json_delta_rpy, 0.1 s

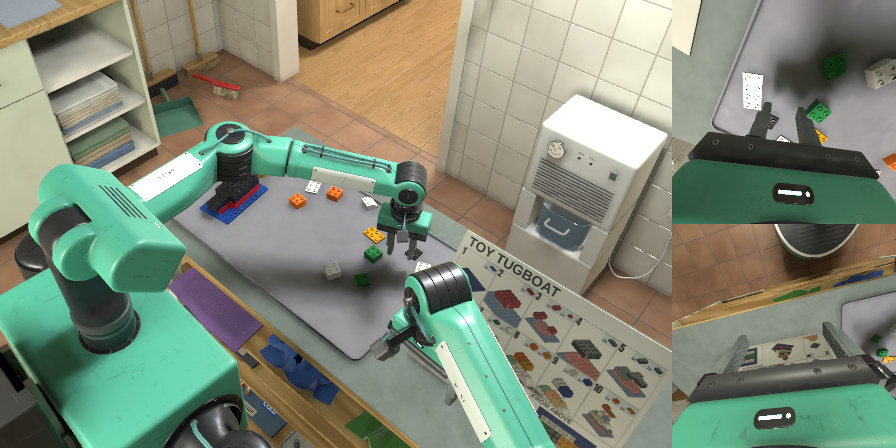R 405 -278 255, 0 0 -100, 0 100 0, 110. L 711 22 63, -1 0 -100, -45 89 0, 37. Base. Camera -74 -566 1158, 49 50 -72, 72 -69 1

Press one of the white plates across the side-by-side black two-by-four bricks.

{"right": {"position": {"x": 0.1, "y": -0.4, "z": -0.1}}, "left": {"position": {"x": 6.6, "y": -14.4, "z": -1.0}, "rotation": {"roll": 0.0, "pitch": 0.0, "yaw": 0.6}}}
